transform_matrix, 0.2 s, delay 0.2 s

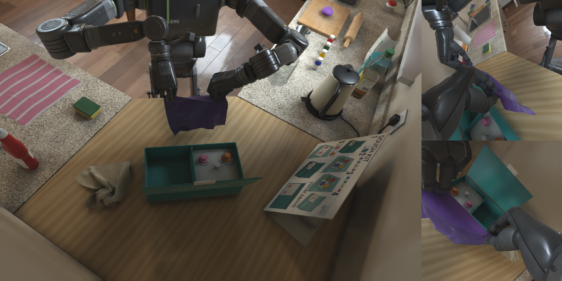R 430 -112 254, 0 1 -100, 100 9 0, 0, tips 15 40 125, 22 51 126, 7 47 125, -10 43 56, -22 42 51. L 445 61 253, 0 -1 -100, 42 91 0, 0, tips 16 -43 122, 23 -57 124, 6 -56 125, -10 -43 56, -22 -42 51. Base. Camera 1045 -199 988, -49 22 -85, 22 97 12
right matrix: -0.095 0.996 0.004 0.430 0.996 0.095 0.005 -0.112 0.005 0.004 -1.000 0.254; gripper: 0.000; thumb: 0.015 0.040 0.125; index: 0.022 0.051 0.126; middle: 0.007 0.047 0.125; ring: -0.010 0.043 0.056; little: -0.022 0.042 0.051
left matrix: -0.908 0.419 0.002 0.445 0.419 0.908 -0.005 0.061 -0.004 -0.004 -1.000 0.253; gripper: 0.000; thumb: 0.016 -0.043 0.122; index: 0.023 -0.057 0.124; middle: 0.006 -0.056 0.125; ring: -0.010 -0.043 0.056; little: -0.022 -0.042 0.051
base: 0.000 0.000 0.000

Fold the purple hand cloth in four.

right matrix: -0.096 0.995 0.002 0.430 0.995 0.096 0.006 -0.113 0.006 0.002 -1.000 0.253; thumb: 0.019 0.071 0.110; index: 0.019 0.035 0.119; middle: 0.004 0.035 0.117; ring: -0.010 0.044 0.056; little: -0.021 0.042 0.051
left matrix: -0.908 0.418 0.002 0.445 0.418 0.908 -0.002 0.063 -0.003 0.000 -1.000 0.253; thumb: 0.018 -0.063 0.112; index: 0.021 -0.047 0.120; middle: 0.005 -0.045 0.119; ring: -0.011 -0.043 0.056; little: -0.021 -0.042 0.051
